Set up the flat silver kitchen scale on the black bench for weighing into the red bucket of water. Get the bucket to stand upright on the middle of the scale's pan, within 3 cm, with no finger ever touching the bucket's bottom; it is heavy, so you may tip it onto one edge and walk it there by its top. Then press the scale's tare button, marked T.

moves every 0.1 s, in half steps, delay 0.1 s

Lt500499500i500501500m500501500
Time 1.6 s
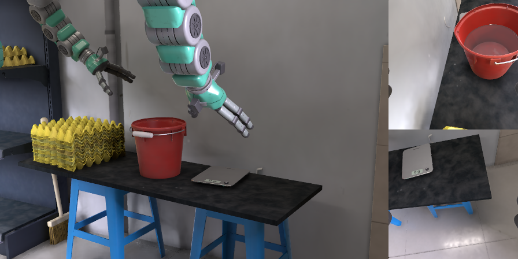C512 R513557537532567567582515445126t500425646i512574647m488574647e482450471 L430555701575563481459524412126t500575645i512426647m488426647e359457685

R499500504t500506500i500494500m500494500 L500500500501498501500t500494500i500506500m500506500
R497500509t500512500i500489500m500489500 L500502500500496503500t500488500i500512500m500512500
R495500520i500489500m500489500 L500506497500490508500t500488500i500512500m500512500
R491502533499498501500t500510499i500490499m500490499 L500510497500486514500t500490500i500511500m500511500
R486502547496498502500t500507500i500489500m500489500 L500512492501480517500t500493500i500511500m500511500
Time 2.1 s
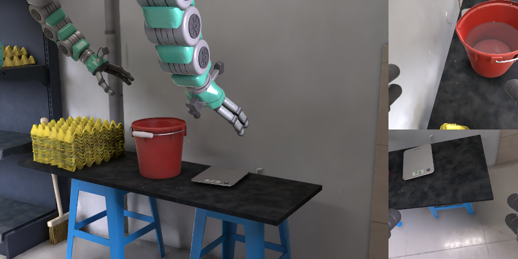C512 R512557539532568567582515445109t500436646i512563647m488563647e482451472 L430556701574566485462522410108t500563646i512438647m488438647e359456685

R482502560496498502500t500506500i500489500m500489500 L500516486499474521500t500495500i500511500m500511500
R480504574496498502500t500505500i500488500m500488500 L500516486498470526500t500495500i500511500m500511500
R477506583496498502500t500506500i500489500m500489500 L499516483497468527500t500494500i500511500m500511500
R477506586496498502500t500507500i500489500m500489500 L498516479495468526500t500493500i500511500m500511500
R476506587496496502500t500508500i500488500m500488500 L496516472494468524500t500492500i500511500m500511500
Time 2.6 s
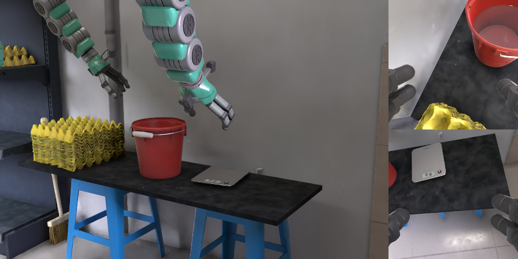C512 R507558557529570565583515446084t500446646i512546647m488546647e480450488 L429560698561579500481515403083t500554646i512454647m488454647e360450681

R476508587494496503500t500509500i500490500m500490500 L498514470492466523500t500491500i500505500m500505500
R476508587494498503500t500509500i500495500m500495500 L500514465491466522500t500491500i500505500m500505500
R476508587496498502500t500509500i500497500m500497500 L500514465488466519500t500491500i500504500m500504500
R473508587496498502500t500509500 L502514460488466516500t500491500
R474510589496498502500t500501499i500495499m500495499 L504514457486464515500t500498499i500505499m500505499
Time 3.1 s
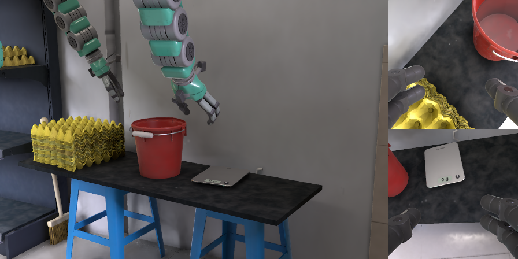C512 R500561579525574562584515448061t500458646i512536647m488536647e475450512 L428564690544589509509505401061t500542646i512463647m488463647e370445677

R476510587496498502500t500512498i500488498m500488498 L509514456486462512500t500487498i500513498m500513498
R477512586496496502500t500501500i500499500m500499500 L513514454487462507500t500499500i500501500m500501500
R474514586496496502500t500512498i500495499m500495499 L514514453489462503500t500488498i500506499m500506499
R476514587496498502500t500498501i500506501m500506501 L517512453490462499500t500503501i500494501m500494501
R476512587496498502500 L521512454491460495500e472544471
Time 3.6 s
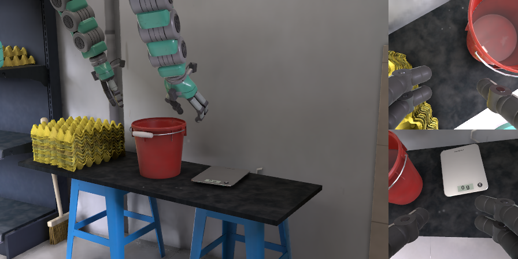C512 R494564601522577560586514450045t500468645i512530646m488530646e467452535 L431568678535593512541496409044t500532645i512470646m488470646e376447671

R477512586496498502500 L521510460494460492500t500505501e469550468
R479514587496498502500 L522510465497462492500e482546472
R479514587496498502500 L523510467501462490500e499538477
R476518584494498503500 L523508470504462487500e514534483
R478514581496498502500 L521508478508462486500e515534484
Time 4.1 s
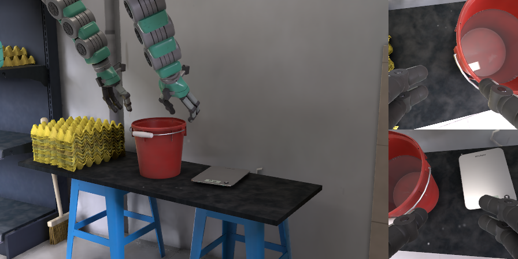C512 R488568623519580557586514451053t500464646i512535647m488535647e457456557 L436570669536591522569490429053t500536646i512465647m488465647e371458664

R478514576496498502500 L521506478511464486500e519538482
R484512567497498500500 L518506484512468487500e521538481
R487512551499498501500 L514502488511474488500e521532484
R493506540 L508502491508480491500e518522487
R498504526500500500500 L504500496507486496500e517512491
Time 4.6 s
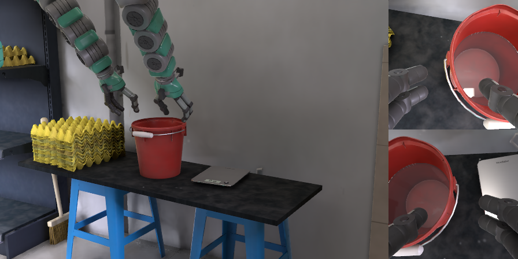C512 R482571640516582555587514453053t500464646i512535647m488535647e450463570 L441571665538583540585486449053t500536646i512465647m488465647e375467660

R500504511 Le513506495
hold
hold
hold
R500500500
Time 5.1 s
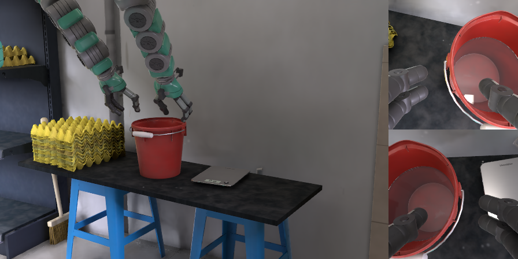C512 R482572642516582555587514453053t500464646i512535647m488535647e449464572 L441571665537582544587486453053t500536646i512465647m488465647e378469659

R501502501t500504500i500497500m500497500 L500504500t500496500i500504500m500504500
R502510504t500505500i500495500m500495500 L503510503t500495500i500505500m500505500e513502501
R505522510t500505500 L506522508t500495500i500505500m500505500e527504503
R509540520t500506500i500495500m500495500 L510540518t500494500i500505500m500505500e550508506
R515556528t500506500i500495500m500495500 L515558528500498500500t500494500i500505500m500505500e569514505
R514566535t500506500i500495500m500495500 L521566530t500494500i500505500m500505500e584520502
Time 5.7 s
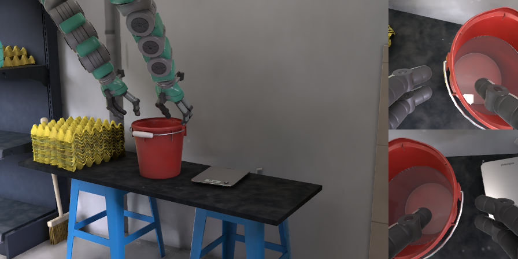C512 R483576644516582555587514453044t500469646i512530647m488530647e450469573 L442576666537582543587486452043t500531646i512470647m488470647e383470659

R514568535t500506500i500495500m500495500 L523566528t500494500i500505500m500505500e585524497
R507556531t500506500i500495500m500495500 L522554521t500494500i500505500m500505500e575524493
R501544525t500506500i500495500m500495500 L519540515t500494500i500505500m500505500e555522491
R496528521t500506500i500495500m500495500 L516528507t500494500i500505500m500505500e539516490
R498522514t500506500i500495500m500495500 L510522504t500494500i500505500m500505500e529512492
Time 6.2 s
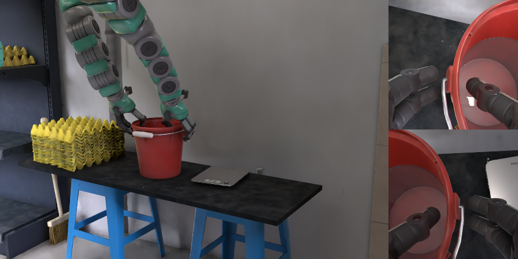C512 R486591652516582555587514453027t500478646i512523647m488523647e448488578 L447591673537582543587486453027t500521646i512477647m488477647e401475658

R499514507t500506500i500495500m500495500 L504512504t500494500i500505500m500505500e520506497
Rt500506500i500495500m500495500 Lt500494500i500505500m500505500
Rt500506500i500495500m500495500 Lt500494500i500505500m500505500
Rt500506500i500495500m500495500 Lt500494500i500505500m500505500
R500498500t500506500i500495500m500495500 Lt500494500i500506500m500505500
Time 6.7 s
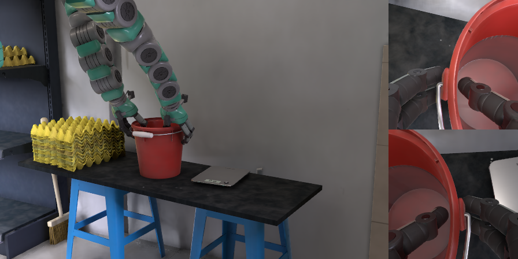C512 R486594653516582555587514453012t500487646i512516647m488516647e447493579 L449594673537582544587486453011t500513646i512484647m488484647e405477657

Rt500506500i500500499m500495500 Lt500494500i500501500m500506500
Rt500501500m500495500 Lt500499499i500500499m500506499
Rt500507496i500492497m500495497 Lt500500499m500506500
Rt500518489i500482493m500486493 Lt500490496i500510497m500506498
Rt500523486i500479492m500483491 Lt500478489i500519493m500513493
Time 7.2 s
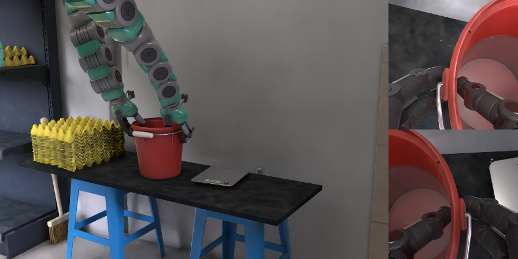C512 R486594653517582555587514453004t500492646i512516646m488511647e447493579 L449594673537582544587486453005t500510646i512485647m488490647e406477657

Rt500521488 Lt500475486i500521492m500516491
Rt500521488
Lt500476486i500520491
Rt500522487i500480492m500484492 Li500521491m500516492
R500496500t500524486i500478491m500482492 L501496501t500473483i500523489m500518490
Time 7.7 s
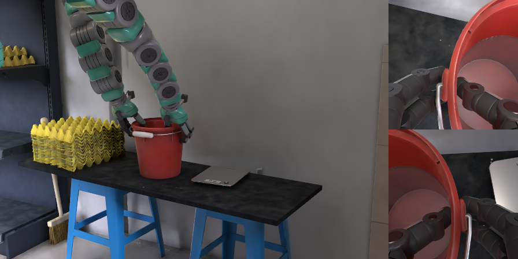C512 R486594653517582555587514453001t500494645i512513646m488510646e447493578 L449594673537582544587486453001t500507645i512487647m488492646e406477657

R500492500t500526483i500476489m500480490 L501492501t500470481i500526488m500521489
R500484500t500528481i500475488m500478488 L501484501t500470480i500526487m500522488
R501474501 L501474501
R501460501i500477489 L500460500m500523487
R501450499 L499452499
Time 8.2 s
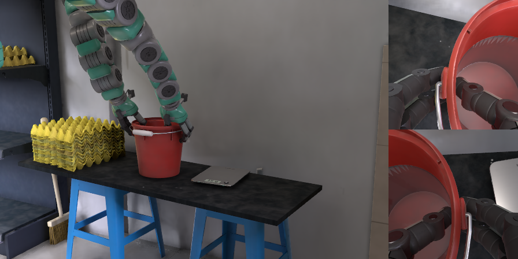C512 R486592654517582555587514453000t500494644i512512646m488510646e447490579 L449591673537582544587486453000t500506645i512489646m488491647e405474658

R500450497 L500452500
R500448494 L497448497i500523489
R500454494 L498456496
R501464499 L497470497
L499486499
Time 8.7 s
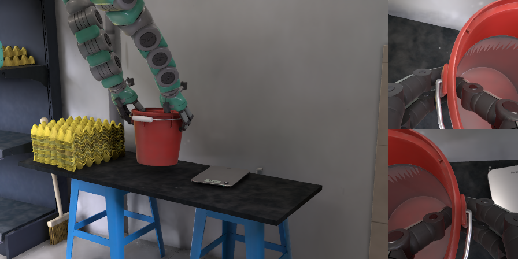C512 R485582654517582555587514453000t500494645i512512646m488509646e447481578 L449582673537582544587486453000t500506645i512489646m488491647e402467659

R499490499
hold
hold
R501492496 Lm500524486
R504492496 L503490497500502500500
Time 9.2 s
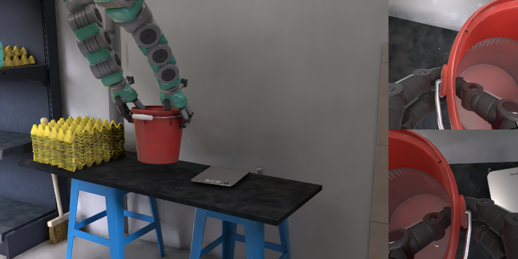C512 R485581654517582555587514453000t500494645i512512646m488510646e447480578 L449581673537582544587486453000t500506645i512489646m488491647e402466659

R510492493500502500500 L510490495
R519490488500504500500 L521492495500504500500
R529490484500506500500 L532492495500506500500
R540490480497508500500 L544492492499510501500
R550490476497512500500 L555490488499512501500i500524488m500523487
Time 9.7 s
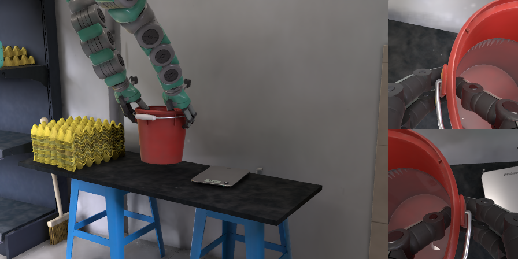C512 R489581652518582555586514451000t500494645i512512646m488509646e449480577 L453581673538582543586486451000t500506645i512489646m488491646e406466657

R561490470500514500500 L570490487500514500500
R571490465500516500500 L582490486500516500500
R577490462500518500500 L591490484500518500500
R581490461500518500500 L596490483500518500500
R584490461500518500500 L599490483500518500500
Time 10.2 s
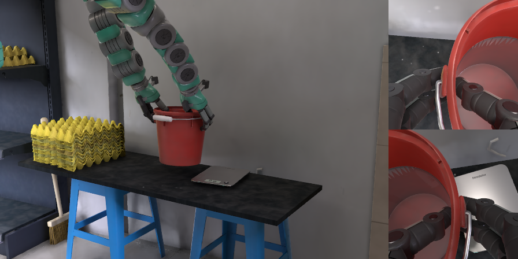C512 R505581645524582552579514440000t500494645i512512646m488510646e454484573 L472581670543582537579486440000t500506645i512489646m488491646e421464650

R582492459499518499500 L600490481500518500500
R577492462499518499500 L596490483500518500500e572506455
R574490465501518499500e528534479 L593490486501518499500e565510457
R563504471500514500500e533538479 L577500485501516499500e558520461
R550514476500512500500e533538479 L562510490500512500500e556524473
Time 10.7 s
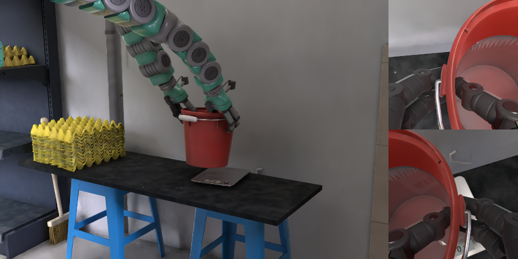C512 R526581635532582547568514428000t500494645i512512646m488509646e460493568 L497581666548582530569486428000t500506645i512489646m488491646e439466638

R533516485501508499500e528534482 L544516494501508499500
R517524488500506500500e521530487 L525520496500506500500
R508516494e517522488 L510520498
R503512494e514514491 L506512500
R500508497e511508494 L501506501
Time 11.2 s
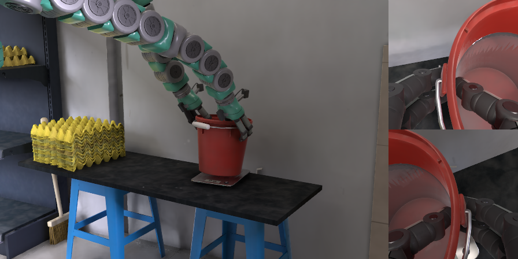C512 R535588632535582544563514424000t500494645i512512646m488509646e466504564 L508588663550582527563486424000t500506645i512489646m488492646e450472634

R498510496e510508493 L499506499
Re508508494 L499506499
Re507506496
Re504508496
Re504510496
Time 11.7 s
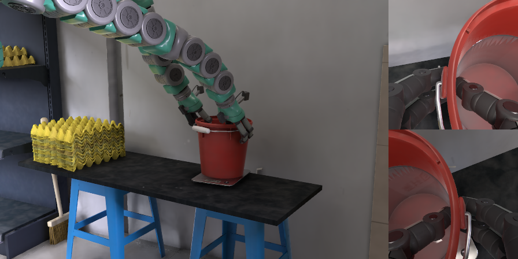C512 R535589632536582545563514424000t500494645i512511645m488509646e467504563 L508589664551582528563486424000t500506645i512489645m488492646e450474633

Re504508496
Re504508496
R497510500t500522487i500483493m500483492e507508496 L501510501t500476486i500518493m500517491
R499510499t500508496i500494498m500494498e508506494 L500510503t500492496i500506498m500506497
R500508497t500499500i500500501m500501500e510506493 L497508503t500501500i500500501m500499500
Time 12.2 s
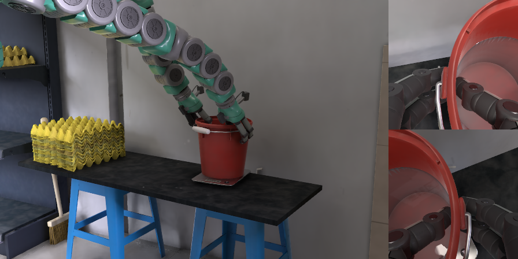C512 R535589632536581545563514424000t500494645i512511645m488509646e467504563 L508589664551581528563486424000t500506645i512489645m488492646e451474633

Rt500499500i500501501m500501500e507512493 Lt500501500i500499501m500499500
R501504499t500499499i500503500m500502499 Lt500501500i500497501m500498500
R500498497t500499499i500504500m500502499 L496500502t500501499i500496501m500498499
R497492494t500494499i500509501m500505499 L492492500t500506499i500491501m500495499
R497484492t500485500i500516502m500512500 L487484502t500514499i500483502m500489499
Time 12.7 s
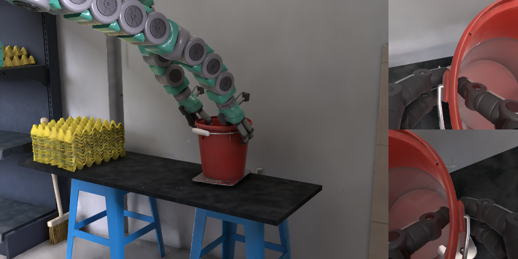C512 R535590631536582545563514424005t500490645i512512644m488513646e469503562 L508589664551582527563486424005t500510646i512489645m488488647e451474634

R494478489t500477500i500518502m500519500 L486476500t500521499i500481501m500482499
R491476483t500478500i500520501m500521499 L484470496t500520500i500480501m500481500
R491466483t500486500m500513500 L483464492t500515500i500485500m500485500
R485452478i500507500 L478450482t500507500i500492500m500492500e464452512
R478442471i500501500m500501501 L475438471i500498500e472434515
